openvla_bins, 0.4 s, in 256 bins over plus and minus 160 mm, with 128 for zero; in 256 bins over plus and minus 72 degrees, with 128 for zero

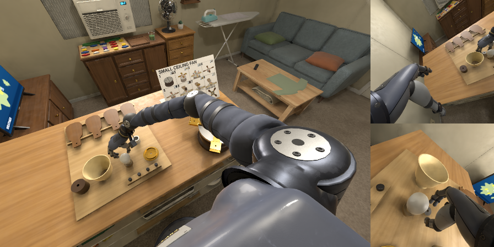R -326 155 739, 0 64 77, -93 29 -24, 39, tips 14 20 124, 23 74 125, 6 74 125, -10 40 66, -21 39 60. L -466 208 196, 0 64 77, 64 59 -49, 96, tips 15 12 123, 21 -106 124, 4 -106 125, -13 -107 122, -28 -104 102. Base. Head -40 50. Camera 715, 0 -64 -77

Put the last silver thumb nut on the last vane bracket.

127 140 140 128 128 128 82 129 131 128 128 125 128 128 124 128 128 128 128 128 128 128 128 128 128 128 128 128 255 128 128 128 128 128 128 128 128 128 128 128 128 128 128 128 128 128 128 128 128
